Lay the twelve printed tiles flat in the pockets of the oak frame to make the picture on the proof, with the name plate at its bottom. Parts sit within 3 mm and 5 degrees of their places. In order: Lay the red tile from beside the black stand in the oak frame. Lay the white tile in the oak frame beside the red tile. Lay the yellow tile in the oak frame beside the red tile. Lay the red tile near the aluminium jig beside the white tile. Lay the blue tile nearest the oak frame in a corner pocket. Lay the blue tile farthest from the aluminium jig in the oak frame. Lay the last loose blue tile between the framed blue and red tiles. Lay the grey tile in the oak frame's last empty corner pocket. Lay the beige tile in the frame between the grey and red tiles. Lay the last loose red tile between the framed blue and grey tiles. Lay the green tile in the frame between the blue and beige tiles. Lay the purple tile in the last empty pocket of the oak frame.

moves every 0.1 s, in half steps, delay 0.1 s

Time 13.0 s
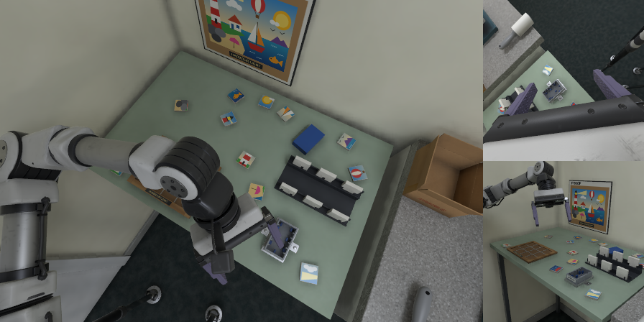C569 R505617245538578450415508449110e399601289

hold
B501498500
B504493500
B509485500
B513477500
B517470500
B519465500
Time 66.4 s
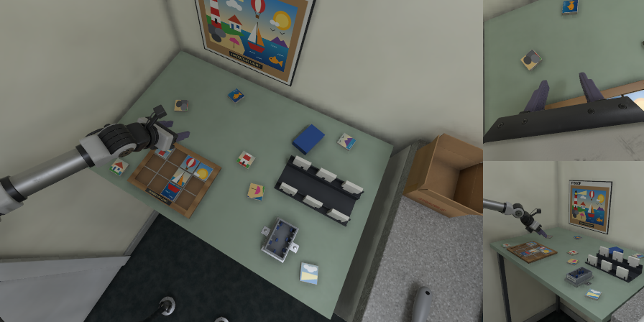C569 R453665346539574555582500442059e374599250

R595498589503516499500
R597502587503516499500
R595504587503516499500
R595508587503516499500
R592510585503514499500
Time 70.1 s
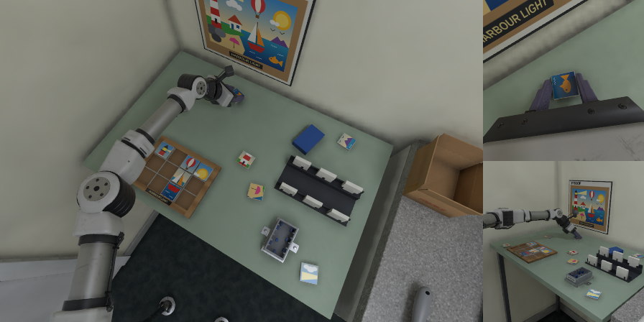C569 R493675384553572545564500424046e423622276

R470458420500528500500
R463464401500536500500
R461470394498538499500
R461478390498540499500
R460484387498540499500
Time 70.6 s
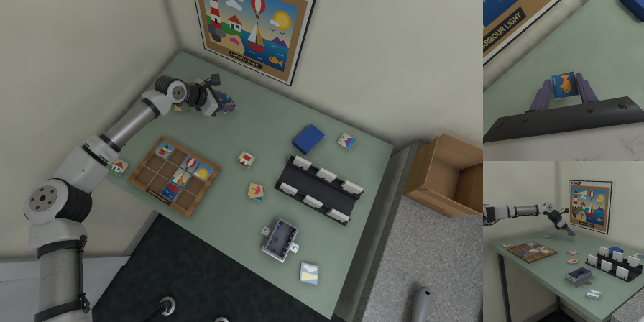C569 R485666362562572530543501410046e397620268

R460488387498542499500
R460490387498542499500
R460492387498540499500
R458494387498540499500
R457498389498542499500e446510453
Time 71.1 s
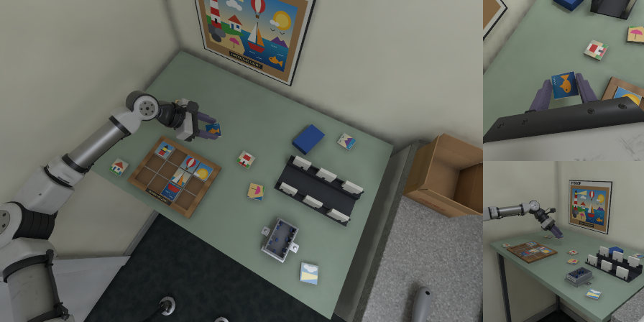C569 R475663334569572508510501401046e379624256

R457500389498542499500
R458502387498542499500
R458504387498540499500
R457510389498540499500
R458514391498540499500
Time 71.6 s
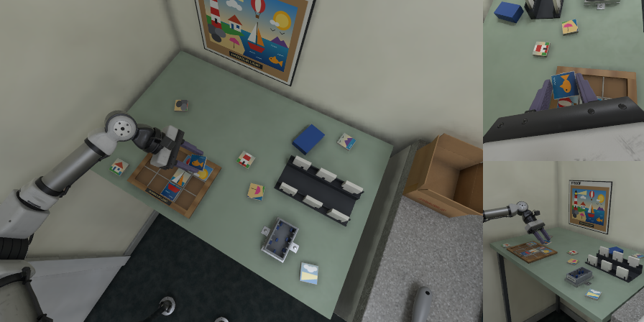C569 R464663305567572484476501403046e368627243

R463518403498536499500
R470520420497530501500
R480522447497520501500
R489522469498512499500
R496516488
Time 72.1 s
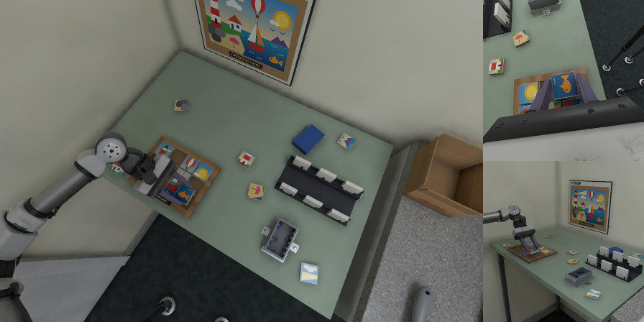C569 R457668286561572467453500412046e363631236

R497506495500502500500
hold
R500500500
hold
hold
hold
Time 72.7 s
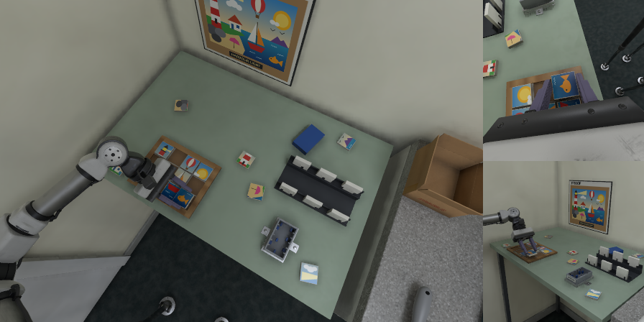C569 R456670285560572466451500413046e363632236

R500506500
R500514500
R499520502
R499522502
R500516500
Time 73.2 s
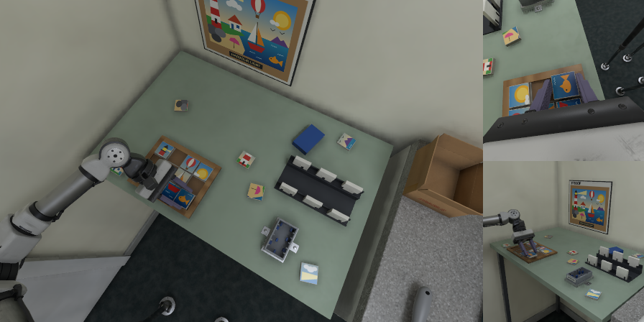C569 R456673285561572466451500413046e363634235

R502510501
R500504500
R500502500
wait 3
R500500500500498500514
R500500500500498500505
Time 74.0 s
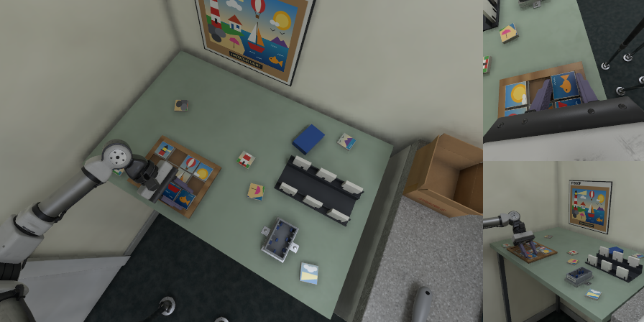C569 R456674285560572466451500413046e363634235

R500500500500500500500
hold
hold
hold
hold
